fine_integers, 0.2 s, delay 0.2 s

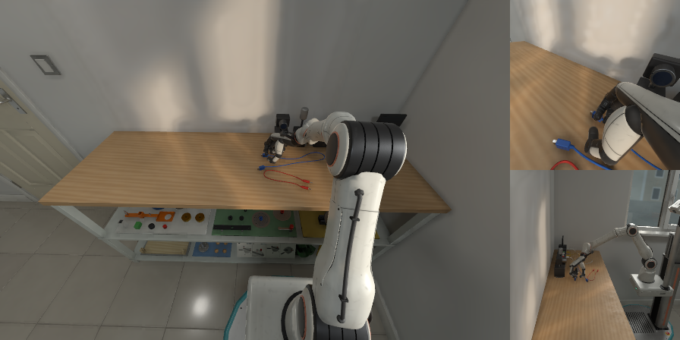R 710 118 13, -15 44 -88, 95 32 -1, 6, tips 24 46 155, 26 84 152, 9 62 106, -14 57 94, -30 55 85. Base. Camera 20 159 614, 71 2 -71, 3 -100 0
71014,11796,1270,-15871,-22057,-3878,581,2405,4587,15505,2614,8376,15241,904,6221,10579,-1385,5697,9386,-3023,5541,8458,0,0,0

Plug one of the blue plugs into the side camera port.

70532,11854,717,-15861,-21796,-3407,1999,2405,4288,15506,1982,10639,16399,894,6225,10594,-1387,5699,9396,-3012,5550,8481,-1,4,-3
